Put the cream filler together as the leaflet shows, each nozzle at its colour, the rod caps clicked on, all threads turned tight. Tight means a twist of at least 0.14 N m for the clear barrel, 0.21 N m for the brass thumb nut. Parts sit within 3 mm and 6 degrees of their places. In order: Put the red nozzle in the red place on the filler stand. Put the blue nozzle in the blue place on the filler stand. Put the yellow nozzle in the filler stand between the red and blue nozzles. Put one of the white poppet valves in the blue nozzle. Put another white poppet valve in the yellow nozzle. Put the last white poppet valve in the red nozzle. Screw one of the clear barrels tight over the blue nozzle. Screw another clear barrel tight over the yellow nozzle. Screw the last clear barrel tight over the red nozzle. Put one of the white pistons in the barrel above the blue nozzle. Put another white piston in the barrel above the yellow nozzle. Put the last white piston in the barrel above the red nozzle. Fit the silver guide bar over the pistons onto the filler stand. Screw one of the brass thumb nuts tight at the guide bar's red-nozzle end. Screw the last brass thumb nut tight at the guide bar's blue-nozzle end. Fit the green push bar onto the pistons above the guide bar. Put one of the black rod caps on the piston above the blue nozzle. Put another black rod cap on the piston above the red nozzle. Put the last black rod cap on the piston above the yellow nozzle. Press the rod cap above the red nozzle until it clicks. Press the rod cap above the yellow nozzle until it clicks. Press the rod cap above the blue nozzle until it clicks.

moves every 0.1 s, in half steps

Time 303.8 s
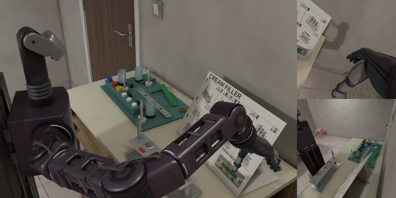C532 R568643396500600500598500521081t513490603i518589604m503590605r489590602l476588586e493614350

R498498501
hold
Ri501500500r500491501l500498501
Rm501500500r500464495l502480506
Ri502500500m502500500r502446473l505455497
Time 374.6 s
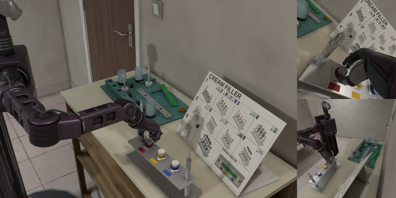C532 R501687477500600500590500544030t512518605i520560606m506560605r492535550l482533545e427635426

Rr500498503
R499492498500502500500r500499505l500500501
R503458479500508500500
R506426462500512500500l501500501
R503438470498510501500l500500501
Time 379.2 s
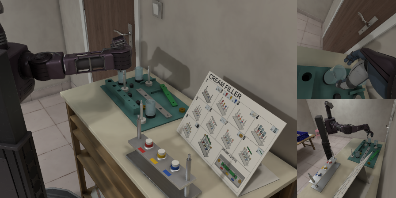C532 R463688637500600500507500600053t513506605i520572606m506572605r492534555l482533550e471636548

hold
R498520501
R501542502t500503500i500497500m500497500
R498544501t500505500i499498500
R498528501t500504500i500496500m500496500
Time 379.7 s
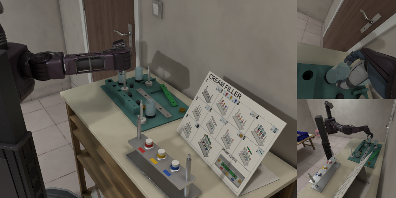C532 R463694637500600500507500600050t513508605i520570606m506570605r492534555l482533550e471637549

R497514499t500504500i500496500m500495500
Rt500504500i500496500m500495500
Ri500495500m500495500
Rt500499500i500495500m499500500
Rt500504499i500498499m500498499
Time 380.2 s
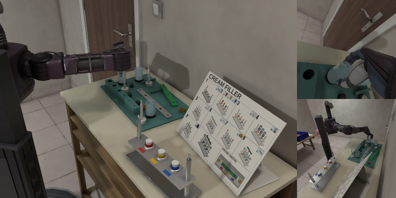C532 R463696637500600500507500600044t513510605i520565606m505566605r492534555l482533550e471638549

Rt501512498i499496499m500495499r500500498l500500498
Rt501520497i499493499m500492498
R497490499i499492499r500500497l501500498
R497448499t501519497i499490499m499490498l501501498
R497402499r500500498
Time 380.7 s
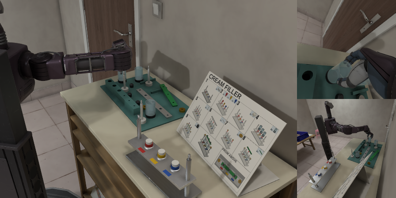C532 R463690637500600500507500600040t513513604i520566605m505565605r492534552l482534547e471637548

R499376489501504502500r500500498l500500498
R504372476500506500500r500500498l500500498
R512382455500512500500
R519398433500518500500r500500498l500500498
R526416410500524500500
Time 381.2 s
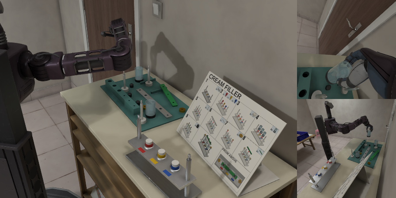C532 R466662627500600501516499599040t513512604i520565605m505565605r492534549l482534545e472632540

R529434399498528501500
R525460417498524501500r500501499l500501499
R517482443498516501500
R511492459499512498500
R509494463500512500500
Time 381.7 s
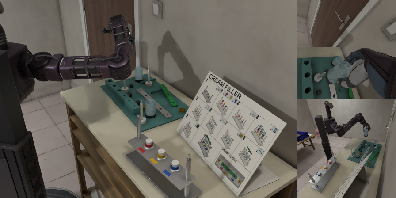C532 R472655610500600500532500595040t513512604i520565605m505565605r492534548l482535543e472634526

R509494463500510500500r500501499
R510494462498510501500
R515498448498514501500
R520500435500520500500
R522504425499522498500
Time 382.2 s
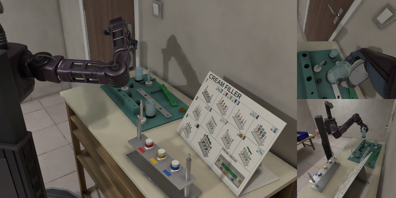C532 R476654598500600501544500590040t513512604i520565605m505565605r492535547l482535543e470637516

R523522418499522498500
R525544413500524500500
R519544433500520500500
R509524467
hold
